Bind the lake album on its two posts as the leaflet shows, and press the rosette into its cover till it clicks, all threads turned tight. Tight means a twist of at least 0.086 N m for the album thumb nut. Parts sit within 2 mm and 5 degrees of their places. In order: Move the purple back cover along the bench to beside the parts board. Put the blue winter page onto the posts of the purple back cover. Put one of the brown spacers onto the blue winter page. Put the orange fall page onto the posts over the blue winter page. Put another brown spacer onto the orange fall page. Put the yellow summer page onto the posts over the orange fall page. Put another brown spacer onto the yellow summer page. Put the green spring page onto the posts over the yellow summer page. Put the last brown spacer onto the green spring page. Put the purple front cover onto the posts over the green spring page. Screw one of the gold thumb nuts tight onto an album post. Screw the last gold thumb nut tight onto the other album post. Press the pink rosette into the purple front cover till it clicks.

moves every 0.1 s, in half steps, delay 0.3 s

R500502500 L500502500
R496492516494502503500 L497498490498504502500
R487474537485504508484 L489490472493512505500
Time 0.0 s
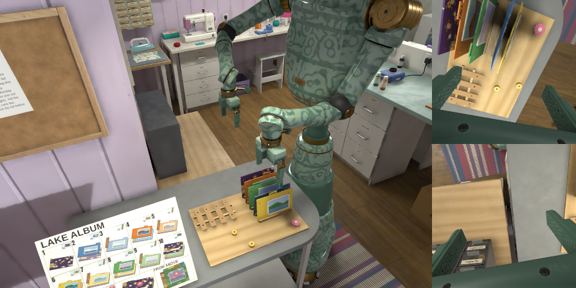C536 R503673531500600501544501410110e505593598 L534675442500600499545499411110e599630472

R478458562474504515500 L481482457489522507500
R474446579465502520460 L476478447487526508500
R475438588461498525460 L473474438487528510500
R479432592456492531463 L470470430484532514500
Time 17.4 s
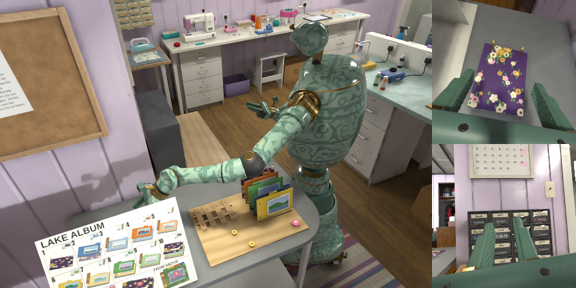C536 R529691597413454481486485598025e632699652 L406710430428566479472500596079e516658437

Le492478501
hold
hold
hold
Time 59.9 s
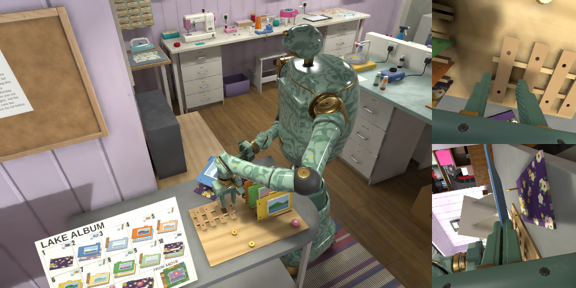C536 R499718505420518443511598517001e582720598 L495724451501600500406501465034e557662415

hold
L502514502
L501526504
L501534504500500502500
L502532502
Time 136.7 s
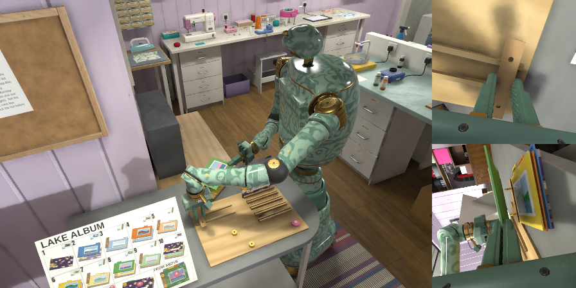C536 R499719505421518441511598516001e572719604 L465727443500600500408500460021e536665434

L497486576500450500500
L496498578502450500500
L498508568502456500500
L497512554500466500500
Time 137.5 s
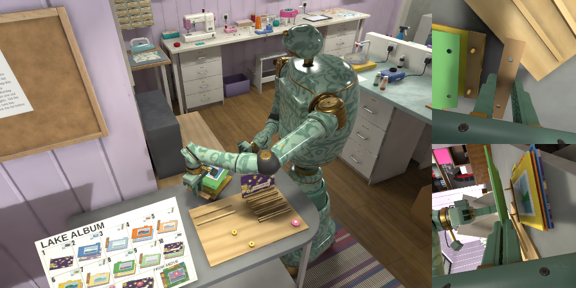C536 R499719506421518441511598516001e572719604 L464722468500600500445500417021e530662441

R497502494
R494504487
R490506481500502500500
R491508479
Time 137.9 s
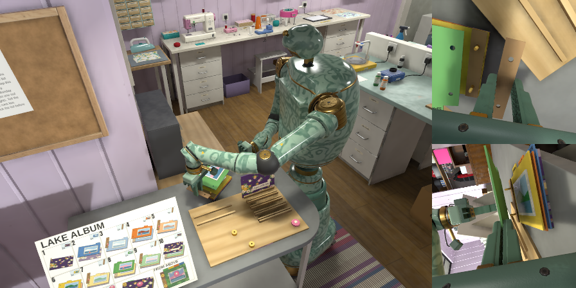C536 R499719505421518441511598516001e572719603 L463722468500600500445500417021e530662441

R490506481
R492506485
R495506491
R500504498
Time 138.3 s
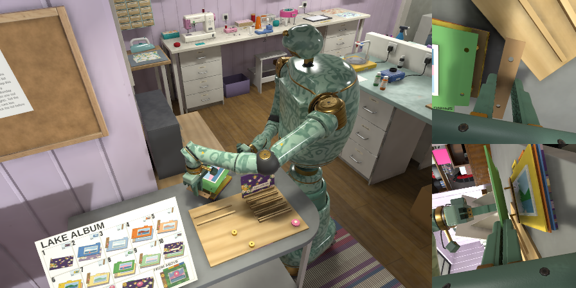C536 R497720501421518442511598516001e570719598 L463722468500600500445500417021e530662441

R502506500
R502508500
R500510500
R500512500
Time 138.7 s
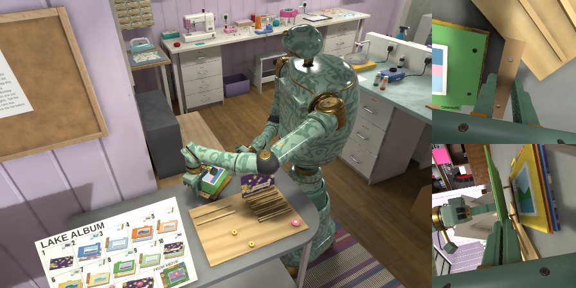C536 R496721500421518442511598516001e570719597 L463722468500600500445500417021e530662441

R502512500
R502512500
R500512500
R500510500
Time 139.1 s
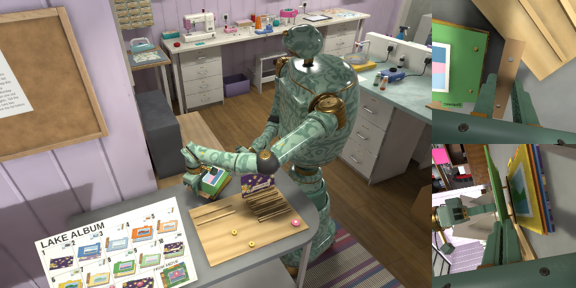C536 R496723500421518442511598516001e570719597 L463722468500600500445500417021e530662441

hold
hold
hold
R502502500500500500515
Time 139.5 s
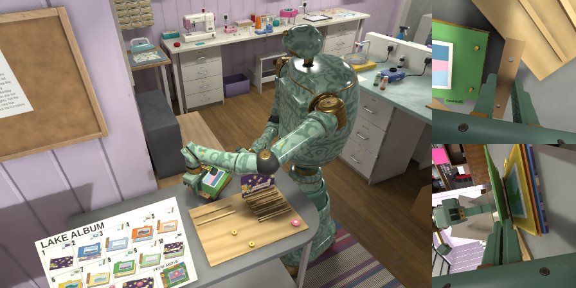C536 R496725500421518442511598516001e571719597 L463722468500600500445500417021e530662441

hold
hold
hold
R500502502500500500516
hold
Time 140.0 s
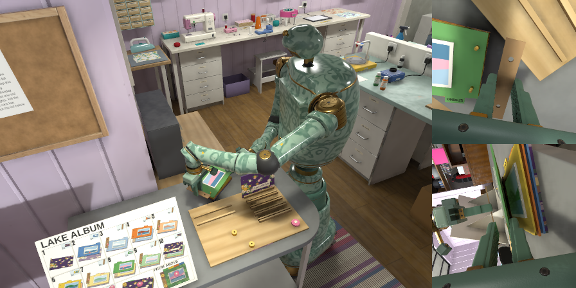C536 R496725500421518442511598516016e571719597 L463722468500600500445500417021e530662441

R500502500
hold
R506502503
R511502507
R519500512
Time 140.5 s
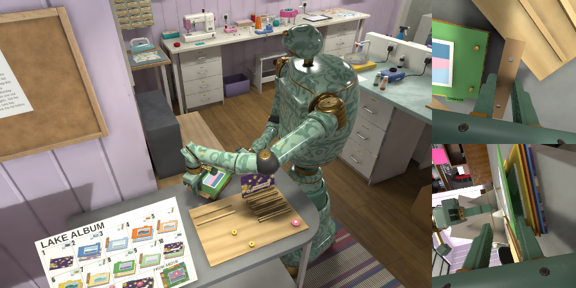C536 R496725500421518442511598516032e571719597 L463722468500600500445500417021e530662441

R524498517
R526498519
R526498517
R519496512
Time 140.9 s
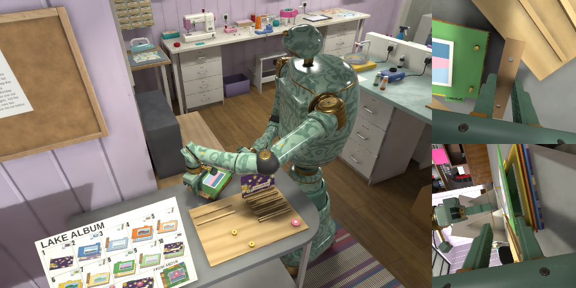C536 R499724502421519442511598516032e574719600 L463722468500600500445500417021e530662441

hold
R502502500
hold
hold
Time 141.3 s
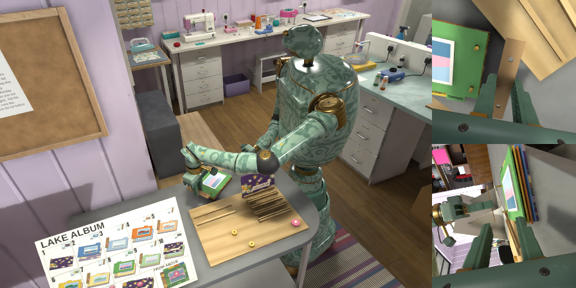C536 R503723505421519442511598516032e577720603 L463722468500600500445500417021e530662441

L507504511500498500500
L513510522
L518514530
L520514535
L518516532
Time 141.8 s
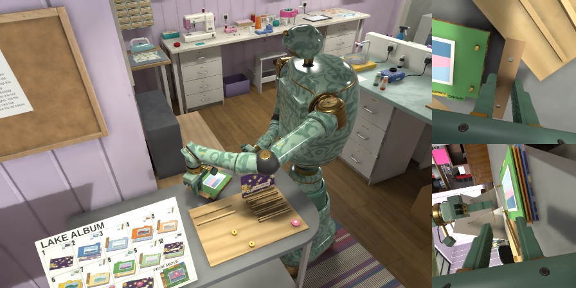C536 R503724505421518442511598516032e577720603 L464723470500600500445500416021e531663441

L515516528
L512514520
L507510511
L503506504
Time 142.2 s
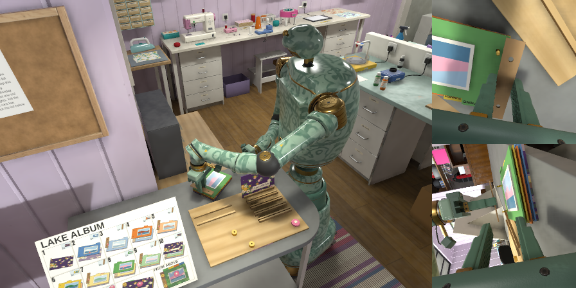C536 R503724505421518442511598516032e577720603 L468726476500600500446500416021e531665442

hold
hold
hold
L500504500
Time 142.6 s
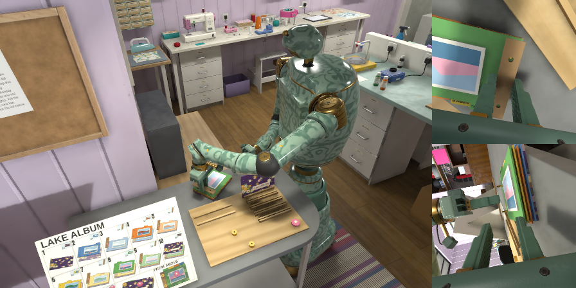C536 R503724505421518442511598516032e577720603 L469727479500600500445500416021e531665442

L500506500
L500508500
L500508500500498500500
L500510500
L500512500
L500512500
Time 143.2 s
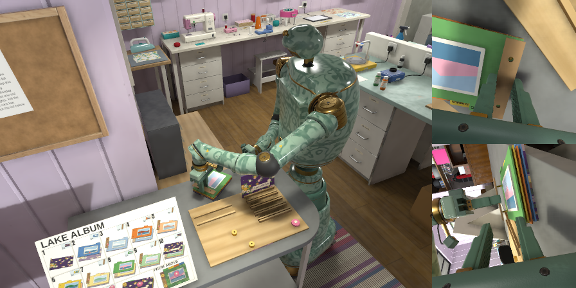C536 R503724505421518442511598516032e577720603 L469728478500600500446500416021e531666442

L500510500
L500508500
L502508500
hold
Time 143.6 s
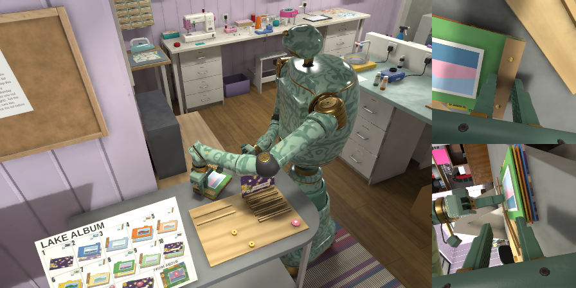C536 R503724505421518442511598516032e577720603 L469730478500600500446500416021e531667443

L502508500
hold
hold
hold
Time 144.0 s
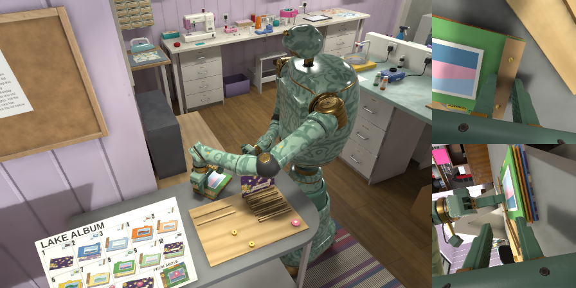C536 R503724505421518442511598516032e577720603 L469730478499600500446500416021e531667443

L502506500500502498500
hold
hold
L502506500498502498500
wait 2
L502508502
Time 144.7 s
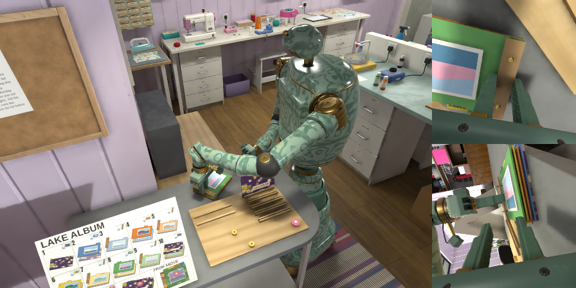C536 R503724505421518442511598516032e577720603 L469730478499600501446500416021e531667443

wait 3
L502506500
hold
hold
L504506502
hold
L502506502
hold
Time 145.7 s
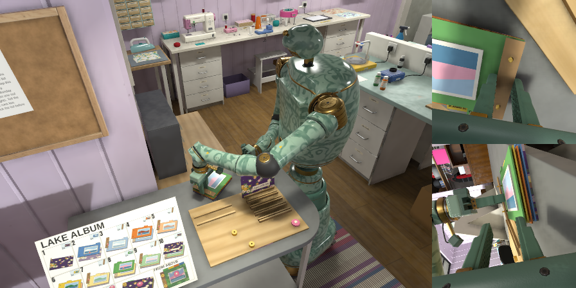C536 R503724505421518442511598516032e577720603 L469730478500600500445500416021e531667443

hold
L500502500500500500510
L500502500500500500507
hold
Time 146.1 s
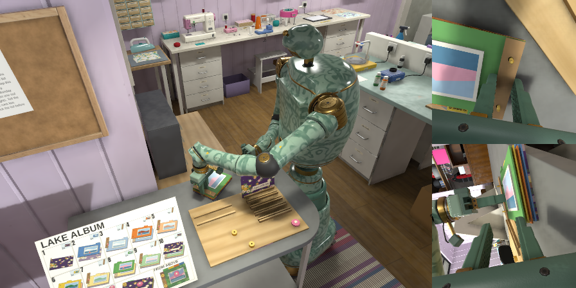C536 R503723505421518442511598516032e577720603 L469731479500600500445500417021e531667443

hold
L502498500
L502484500500502500500
L504468500502508500500
L508458499502516500500
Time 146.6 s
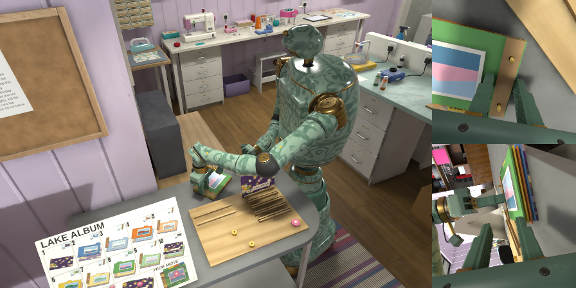C536 R503724505421518442511598516032e577720603 L469731479500600500445500417028e531667443

L516458498502526498500
L522462499502538496500
L527466497502546496500
L529468497502550496500
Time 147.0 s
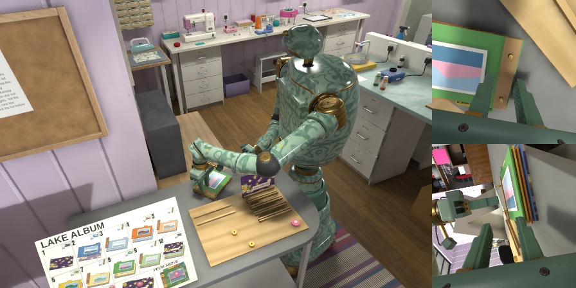C536 R503723505421518442511598516032e577720603 L470724479500600501438501421028e532664440

L531470496505552495500
L533472496505554495500
L535474496504554497500
L537478496502552496500
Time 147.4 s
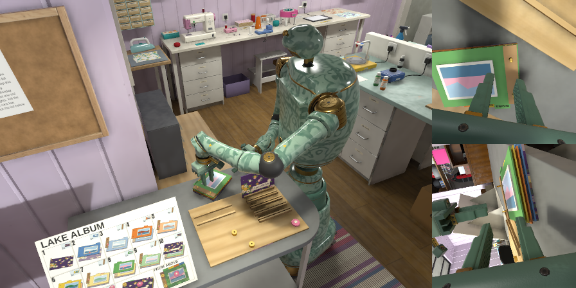C536 R503724505421518442511598516032e577720603 L476716478503600502415504447028e534661435

L539480497503552494500
L539480497505552495500
L539480495505552495500
L541480495503552494500
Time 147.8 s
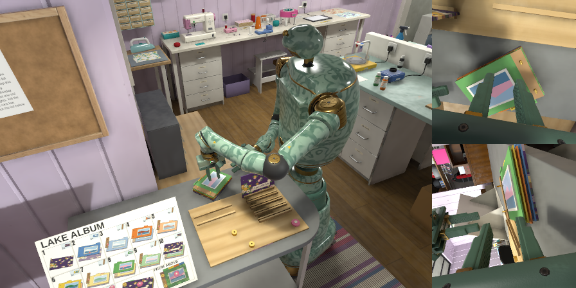C536 R503724505421518442511598516032e577720603 L483710477507600503402507484028e537659431

L541480495502552496500
L539480497504552497500
L539480495505554495500
L539480495503552494500
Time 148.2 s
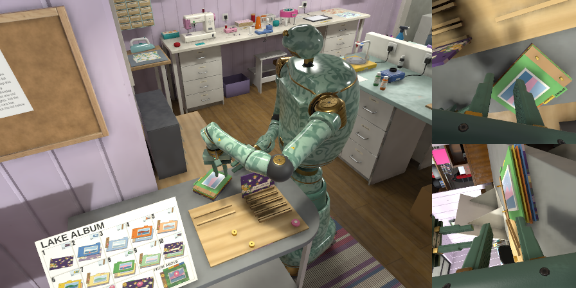C536 R503724505421518442511598516032e577720603 L492705477511599502403510523028e540658427

L539480495503552494500
L539484495505552495500
L539488495504552497500
L541494495502550496500
